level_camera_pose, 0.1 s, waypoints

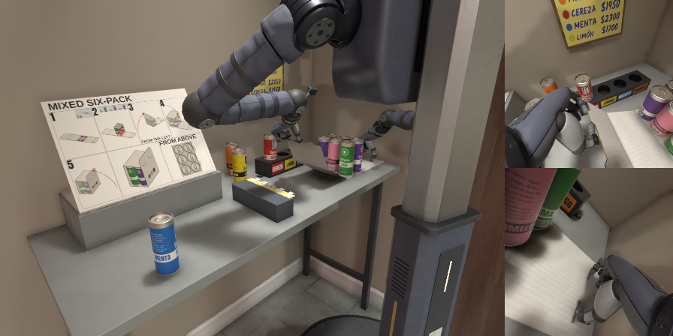R 493 441 1345, 11 99 9, -64 0 77, 45, tips 14 6 121, 15 88 123, 6 44 74, -10 40 66, -21 39 60. L 138 294 1100, 35 89 29, 65 0 -76, 11, tips 18 -28 106, 18 -63 107, 6 -44 65, -11 -42 58, -22 -41 53. Base. Camera 1254, -1 33 94, 100 3 0
R623610586511599509436500577045t500500500i500500500m500500500r500500500l500500500 L535573525535589529565500424011t500500500i500500500m500500500r500500500l500500500 B500500500

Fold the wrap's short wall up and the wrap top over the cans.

R623610586511599509435500576046t501499500i500501500m501500499 L545563534536588530565500424008t499498499i501504498r500499499
